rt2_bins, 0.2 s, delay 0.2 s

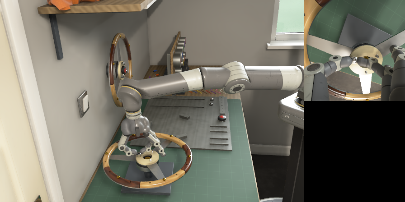R 761 -308 130, -3 1 -100, -92 38 3, 11, tips 0 -18 159, 30 96 176, 0 16 162, -30 96 176. Base. Camera 1309 635 879, -50 -75 -43, -81 58 -6

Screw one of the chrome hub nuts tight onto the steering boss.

0 128 128 128 128 128 112 255 128 128 128 128 128 128 128 128 128 128 128 128 128 128 128
